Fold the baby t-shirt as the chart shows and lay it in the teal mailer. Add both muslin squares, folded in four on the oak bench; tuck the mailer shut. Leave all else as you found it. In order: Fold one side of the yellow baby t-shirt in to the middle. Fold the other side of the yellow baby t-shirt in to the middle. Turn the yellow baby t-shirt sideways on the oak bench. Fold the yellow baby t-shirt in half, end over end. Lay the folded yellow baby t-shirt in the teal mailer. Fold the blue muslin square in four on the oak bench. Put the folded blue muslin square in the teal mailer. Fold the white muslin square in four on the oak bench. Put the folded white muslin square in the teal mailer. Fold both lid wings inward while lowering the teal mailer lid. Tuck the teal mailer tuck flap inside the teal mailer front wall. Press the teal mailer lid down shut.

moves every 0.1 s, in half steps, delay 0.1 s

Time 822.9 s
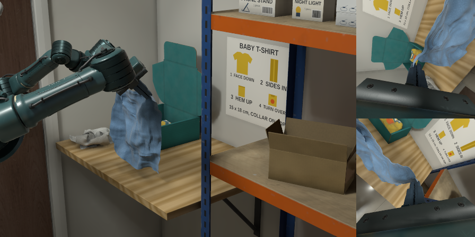C518 R475608650556571542576436507002e458564553 L443608692565559548459581457002e352615698

hold
hold
hold
hold
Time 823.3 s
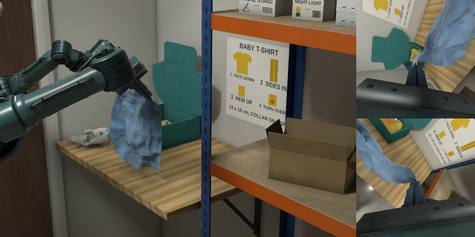C518 R475608650556571542576436507002e458564553 L443608692565559548459581457002e352615698

hold
hold
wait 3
R502500498 L500500502
R505500495 L497500506
